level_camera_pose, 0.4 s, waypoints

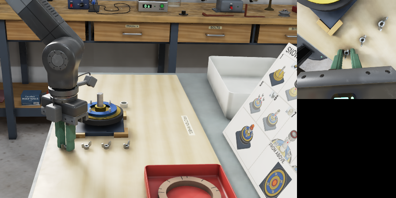R -188 474 872, 0 100 -1, 84 0 -55, 20. Base. Camera 500, 1 37 93, 100 -4 0
R453618468500600499584500445020 B500500500

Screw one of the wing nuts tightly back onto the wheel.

R453618468500600499584500445000
